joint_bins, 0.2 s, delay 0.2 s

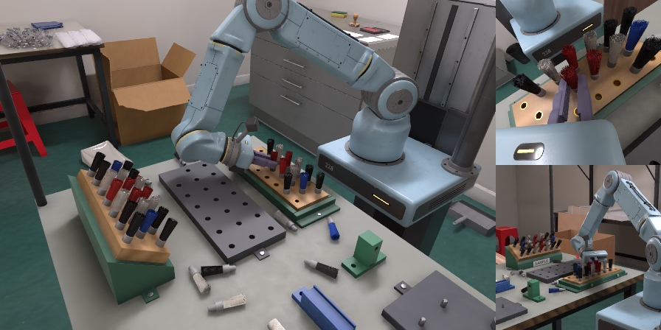R joints 27 55 19 101 -30 115 -19, 409 -39 854, -82 47 -32, 49 87 1, 13. Torso joints 466. Base. Camera 879 525 1307, -49 -69 -53, -82 56 3

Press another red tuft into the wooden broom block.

128 128 128 128 127 129 128 88 128 128 128 128
